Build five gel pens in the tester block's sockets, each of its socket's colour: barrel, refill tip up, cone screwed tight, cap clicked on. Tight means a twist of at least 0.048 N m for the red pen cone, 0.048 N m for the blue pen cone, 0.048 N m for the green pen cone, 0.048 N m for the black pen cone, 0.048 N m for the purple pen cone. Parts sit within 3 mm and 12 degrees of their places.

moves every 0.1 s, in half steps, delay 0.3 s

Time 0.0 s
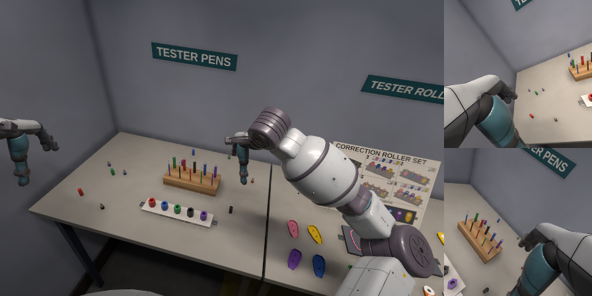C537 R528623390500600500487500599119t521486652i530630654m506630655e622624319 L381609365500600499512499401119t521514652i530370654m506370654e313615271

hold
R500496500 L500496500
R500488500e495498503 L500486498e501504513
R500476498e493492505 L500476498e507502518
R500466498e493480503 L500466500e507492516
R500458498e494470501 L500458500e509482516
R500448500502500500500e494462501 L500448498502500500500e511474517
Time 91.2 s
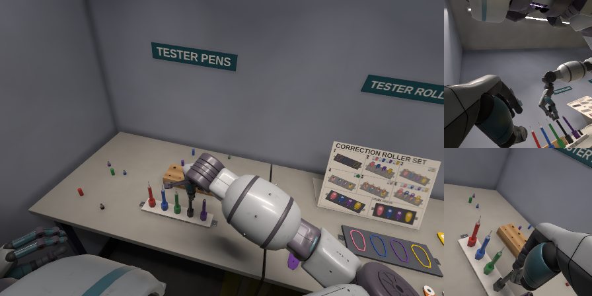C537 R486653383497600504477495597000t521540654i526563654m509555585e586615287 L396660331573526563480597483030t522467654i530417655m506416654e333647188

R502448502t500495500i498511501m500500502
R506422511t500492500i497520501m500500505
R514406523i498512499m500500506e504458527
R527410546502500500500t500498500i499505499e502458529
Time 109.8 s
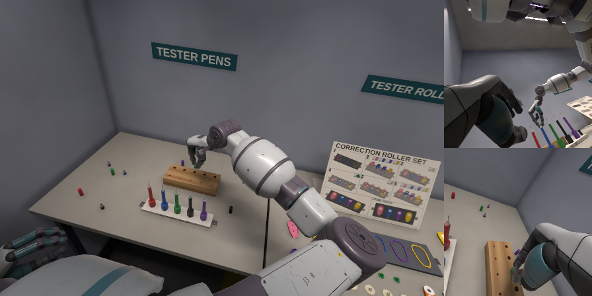C537 R486647415495600506423492564000t521544653i524569656m509556579e578609309 L396660331573526563480597483030t522467654i530417655m506416654e333647188

R454460405496444501500e498490510
R463476423496458501500e498492508
R473496443496472501500
R484520468498486502500
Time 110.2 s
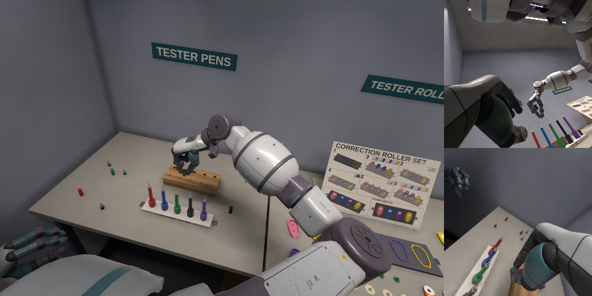C537 R476638393492600503402491518000t521544653i524569656m509556579e579608309 L396660331573526563480597483030t522467654i530417655m506416654e333647188

R494534489
R498526498
hold
hold
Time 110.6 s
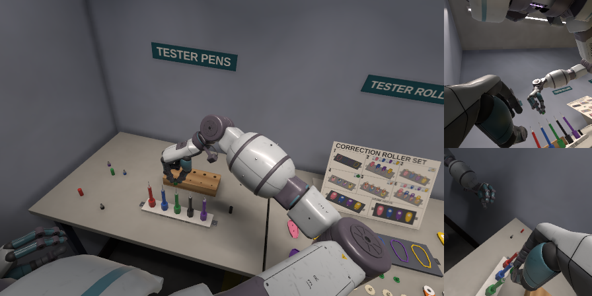C537 R472641385491600501401491505000t521544653i524569656m509556579e579610308 L396660331573526563480597483030t522467654i530417655m506416654e333647188

R500514502
R501530504502500500500
R501536504
R502532502
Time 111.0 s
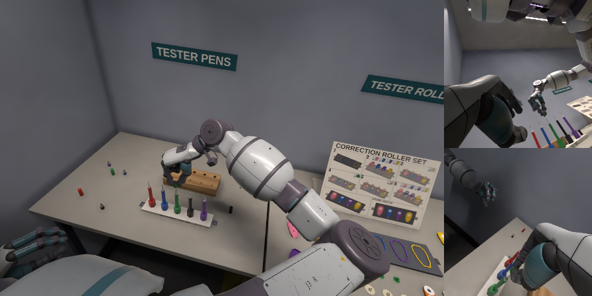C537 R472643385491600501401491505000t521544653i524569656m509556579e578611308 L396659331573526563480597483030t522467654i530417655m506416654e333647188

R500520500
hold
hold
hold
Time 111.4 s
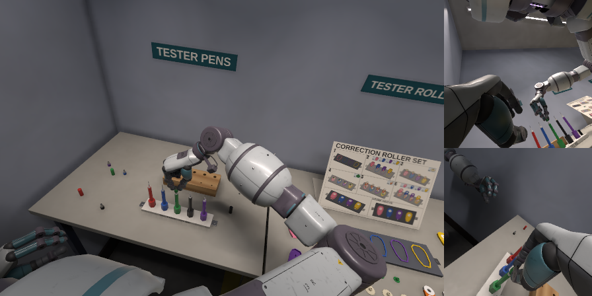C537 R472649386491600501401491505000t521544653i524569656m509556579e578614306 L396660331573526563480597483030t522467654i530417655m506416654e333647188

R502502500
R502504500
R500506498
R498510498
R500512500
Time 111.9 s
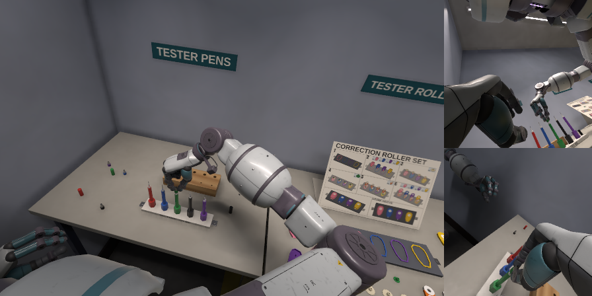C537 R473650386491600502401491505000t521544653i524569656m509556579e578614306 L396660331573526563480597483030t522467654i530417655m506416654e333647188

R500510500
R500504500
hold
hold
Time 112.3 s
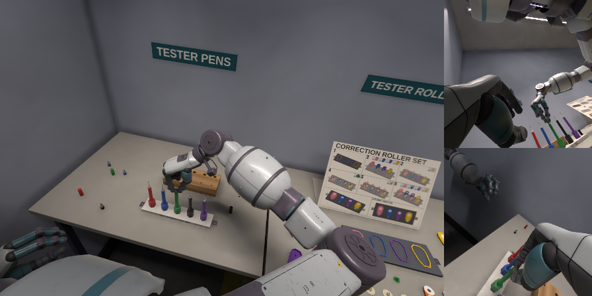C537 R472652385491600502401491505000t521544653i524569656m509556579e578615306 L396660331573526563480597483030t522467654i530417655m506416654e333647188

R500502500500520500500t503508498e514490482
R502502500500544500500
R502500498500560500500
R501500496502568500500
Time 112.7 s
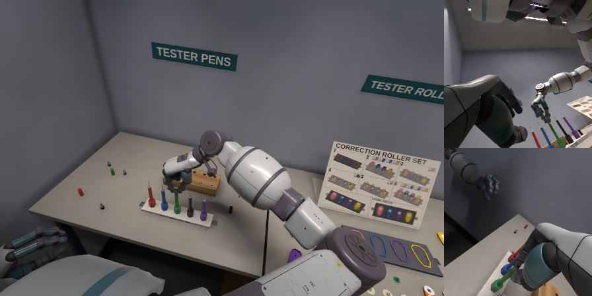C537 R472652386491600502401491511000t521544653i524569656m509556579e579614305 L396660331573526563480597483030t522467654i530417655m506416654e333647188

R501502496502572500500e517508459
R500502498502574500500
R500502498502574500500
R498502498502574500500
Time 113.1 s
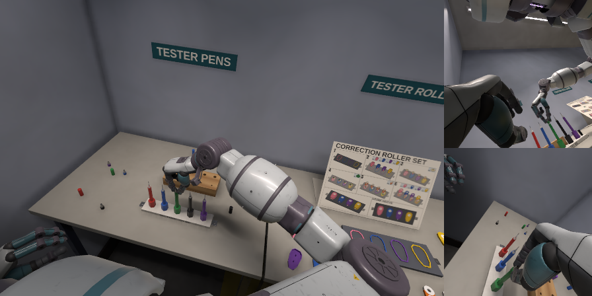C537 R473652385494600505418492556000t522544653i524569656m509556579e584613296 L396660331573526563480597483030t522467654i530417655m506416654e333647188

R498502498502580500500
R498500500500586498500
R498500500500594498500
R496502499500596498500e423560584
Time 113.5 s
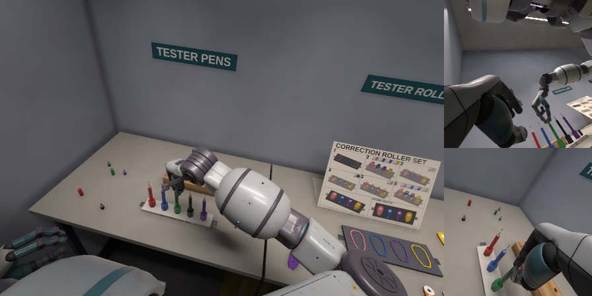C537 R473652385497600508461491592000t522544653i524569656m509556579e581620296 L396659331573526563480597483030t522467654i530417655m506416654e333647188

R495500497501580496500
R496500497501560496500
R498500498501534496500
hold
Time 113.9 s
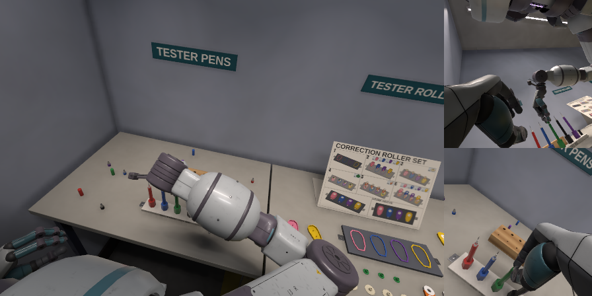C537 R473652385502600508525492596000t522544653i524569656m509556579e568632310 L396660331573526563480597483030t522467654i530417655m506416654e333647188

hold
hold
hold
Rt501504499i501496499
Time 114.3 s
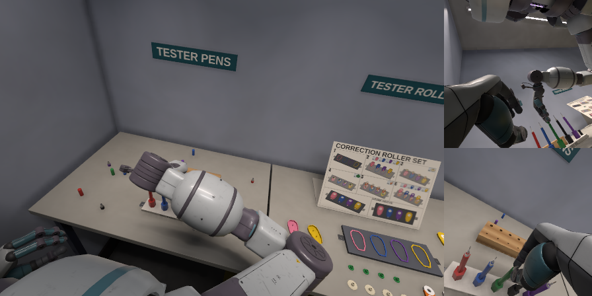C537 R473652384504600508539491592000t522544653i524569656m509556579e562635315 L396659331573526563480597483030t522467654i530417655m506416654e333647188

Rt500501500i500499500
Rt500499500i500501500
hold
Rt501499500i500501500
R500498502t501499500i500501500
R500476502500498500500t500495500i499505500m500500501
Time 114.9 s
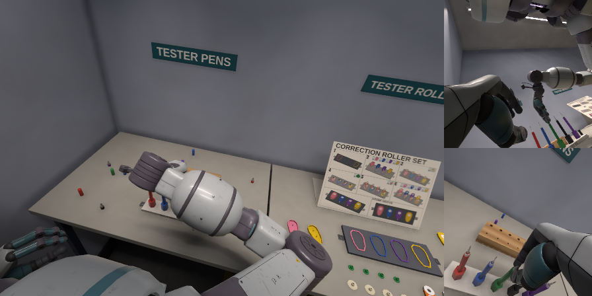C537 R473652384505600508539491592001t521542653i524571656m509556579e562635315 L396660331573526563480597483030t522467654i530417655m506416654e333647188

R495454503500494500500t500492500i499510499m500499506e500474518
R481442514500484500500
R464448527500470500500t500497500m500497506
R440476543500454502500t500501500i500502500m500500507
R423502557500438502500t500501500
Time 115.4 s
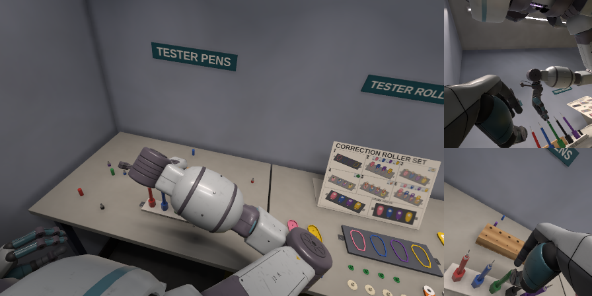C537 R472645385505600508535490593009t522536653i524577655m509555582e562630319 L396659331573526563480597483030t522467654i530417655m506416654e333647188

R416520562500422502500m499502504e495490515
R418524561500412502500m499500503e500486510
R427524554501408504500i500499500m500500502e498486510
R435520550501408504500m500500502
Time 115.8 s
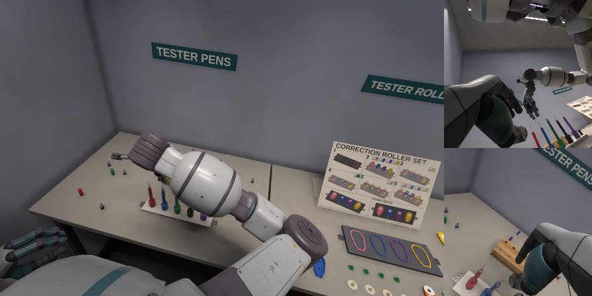C537 R458641395502600508497492600012t522535653i523581655m509554590e559627324 L396660331573526563480597483030t522467654i530417655m506416654e333647188

R442520545501414504500
R444518542499418506500e475470542
R447518540499420506500e472436557
R446516542499424504500e456442566
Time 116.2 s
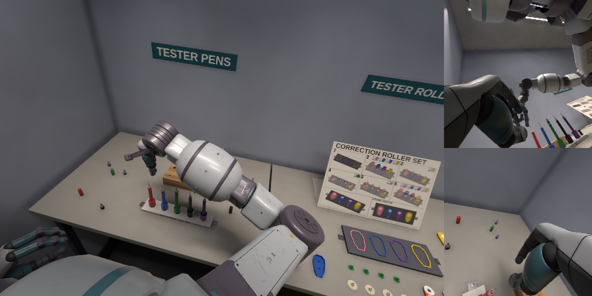C537 R442646407497600507435493575012t522535653i524580655m509554593e556623330 L396660331573526563480597483030t522467654i530417655m506416654e333647188

R446516544500424502500e425480568
R440522545498422502500e391506573
R430518551500420502500e365502578
R424524552500426500500e354474582
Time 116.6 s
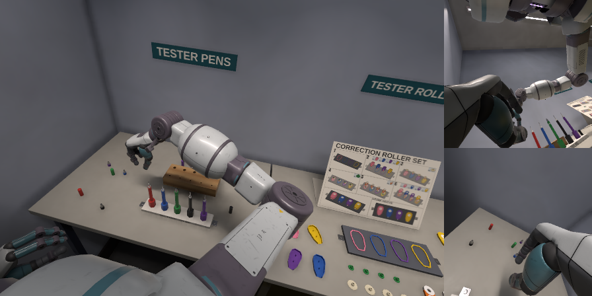C537 R430650415493600503404492526012t522535653i524580655m508554593e545613344 L396660331573526563480597483030t522467654i530417655m506416654e333647188

R422526551500434500500e353440580
R425522554500442498500e343430569
R430526551500452498500e337454548
R443534539502466498500e359476528
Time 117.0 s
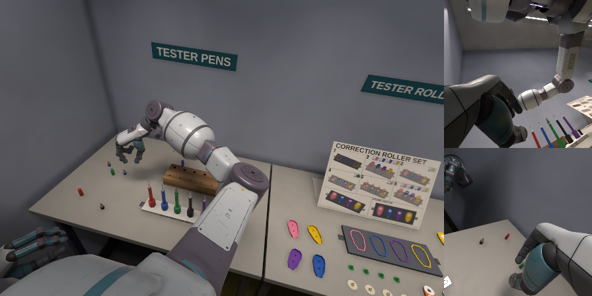C537 R415654426491600497405490470012t522535653i524580655m508554593e515608361 L396660331573526563480597483030t522467654i530417655m506416654e333647188

R469540522502482498500e412492510
R492536509503492496500e459504502
R502522502
hold
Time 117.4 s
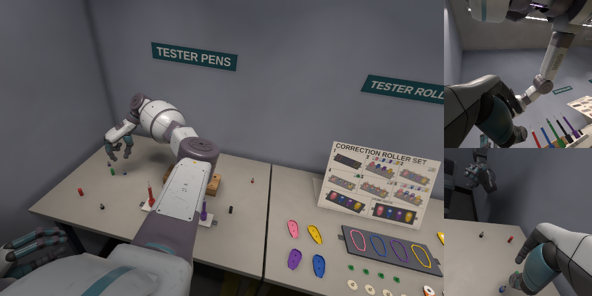C537 R401660435492599494420490441012t522535653i524580655m508554593e485602368 L396660331573526563480597483030t522467654i530417655m506416654e333647188

hold
hold
R501524504
R504546509
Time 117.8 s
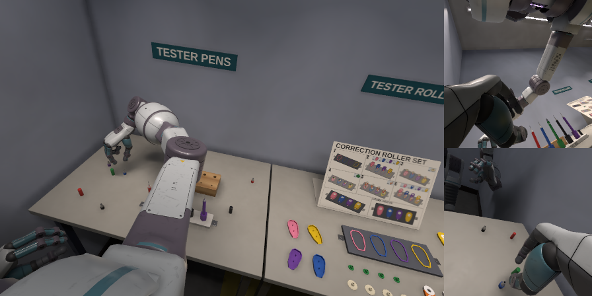C537 R401664436493600495421491440012t522535653i524580655m508554593e484602368 L396659331573526563480597483030t522467654i530417655m506416654e333647188

R503566507
R499572504
R500564502500500500500
R500540500e484512497
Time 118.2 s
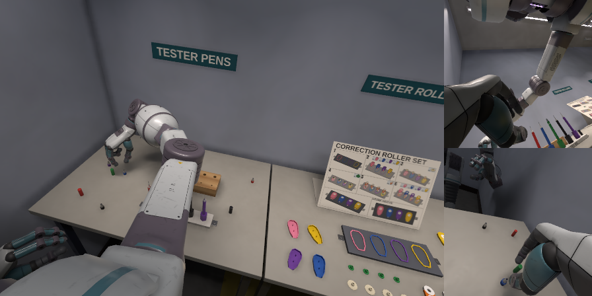C537 R401671437493600495421491440012t522535653i524580655m508554593e480607367 L396660331573526563480597483030t522467654i530417655m506416654e333647188

R500518500
hold
hold
R500500500t500503500i500498500
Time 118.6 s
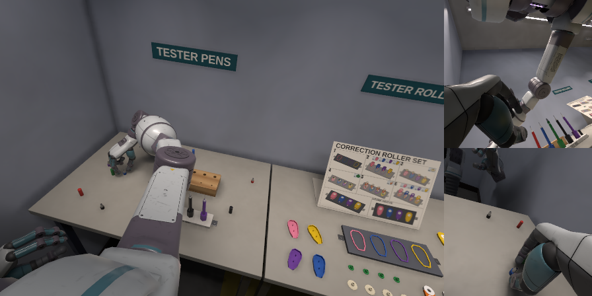C537 R401683438493600494421491440012t522535653i524580655m508554593e475611366 L396660331573526563480597483030t522467654i530417655m506416654e333647188

Rt500506500i500495500
Ri500495500
Rt500505500i501494500
Rt500505500i501494500
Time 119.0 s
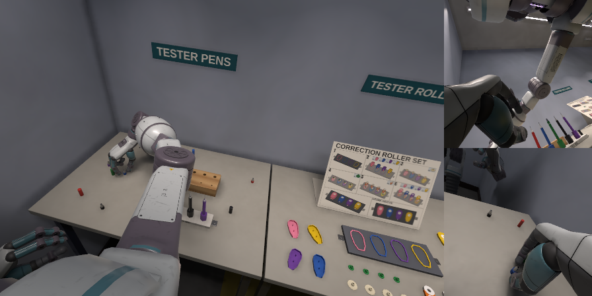C537 R401683438493600495421491440008t522538654i524578655m508554593e475611366 L396660331573526563480597483030t522467654i530417655m506416654e333647188

Rt500505500i501494500
Rt499503500
Rt500503498i500496498m500500499
Rt501507497i501493497m500499496
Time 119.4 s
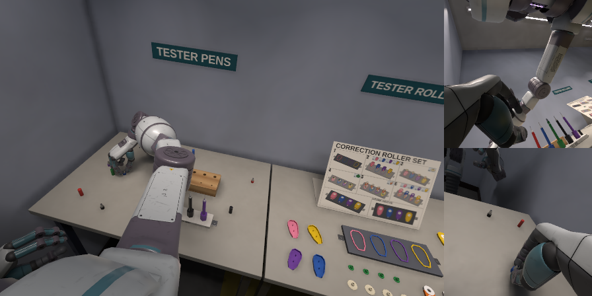C537 R401683438493600495421491440000t522543654i524572656m508554593e475611366 L396660331573526563480597483030t522467654i530417655m506416654e333647188

hold
R500498500t501508498m500500496
R500478498m500500496
R505456497500502500500t501507498m500500496
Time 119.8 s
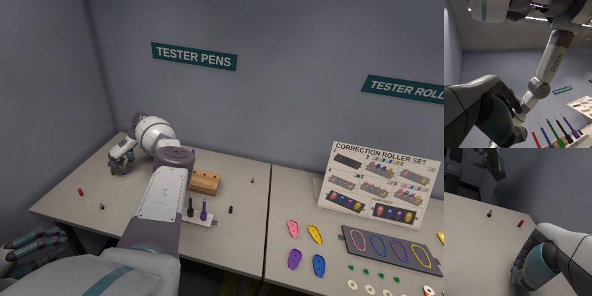C537 R401683438493600495421491440000t521544653i524570655m508554590e475611366 L396660331573526563480597483030t522467654i530417655m506416654e333647188

R524446484500506500500m500500496
R542446466500510500500e617488496
R564446450500514502500m500500496e648488484
R574444440500518502500e657490471
